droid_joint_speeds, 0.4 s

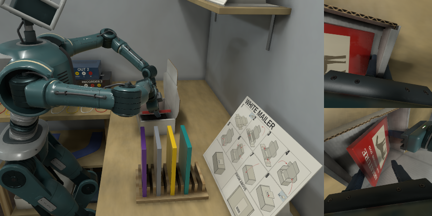R joints 89 23 -103 98 -112 39 -85, 511 59 105, 36 55 -75, 2 80 60, 68. L joints 98 37 -123 88 98 -62 47, 502 219 19, 0 0 -100, 2 100 0, 9. Torso joints 385. Base. Camera 294 -1061 664, 19 88 -44, 98 -20 2

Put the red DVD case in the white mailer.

[0.12, -0.39, -0.17, -0.27, 0.14, 0.52, -0.11, 0.28, 0.00, 0.00, 0.00, 0.00, 0.00, 0.00, 0.00, 0.94, 0.000, 0.000, 0.000, 0.000]
